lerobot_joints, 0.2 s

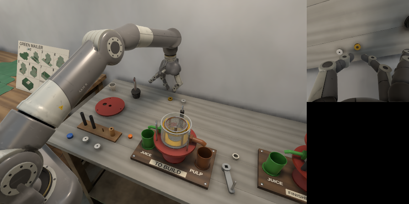R joints -11 63 -13 46 -11 81 -111, 821 82 86, 6 0 -100, 1 100 0, 20, tips 0 -23 176, 30 123 158, 0 20 178, -30 124 158. Torso joints 704. Base. Camera 98 -404 658, 60 51 -61, 63 -77 -3
{"j1.pos": -11.3, "j2.pos": 63.4, "j3.pos": -12.8, "j4.pos": 45.7, "j5.pos": -11.4, "j6.pos": 80.7, "j7.pos": -110.7, "grip.pos": 13, "thumb_x.pos": 0.0, "thumb_y.pos": -23.3, "thumb_z.pos": 175.9, "index_x.pos": 30.3, "index_y.pos": 123.3, "index_z.pos": 158.3, "middle_x.pos": 0.0, "middle_y.pos": 19.6, "middle_z.pos": 178.2, "ring_x.pos": -30.3, "ring_y.pos": 123.7, "ring_z.pos": 157.9, "t1.pos": 704.2, "forward.pos": 0.0, "left.pos": 0.0, "turn_left.pos": 0.0}

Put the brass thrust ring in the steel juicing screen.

{"j1.pos": -11.2, "j2.pos": 64.0, "j3.pos": -12.3, "j4.pos": 47.2, "j5.pos": -10.4, "j6.pos": 77.3, "j7.pos": -109.5, "grip.pos": 13, "thumb_x.pos": 0.0, "thumb_y.pos": -23.1, "thumb_z.pos": 176.1, "index_x.pos": 30.3, "index_y.pos": 125.3, "index_z.pos": 156.9, "middle_x.pos": 0.0, "middle_y.pos": 20.4, "middle_z.pos": 178.4, "ring_x.pos": -30.3, "ring_y.pos": 124.5, "ring_z.pos": 157.0, "t1.pos": 704.3, "forward.pos": 0.0, "left.pos": 0.0, "turn_left.pos": 0.0}
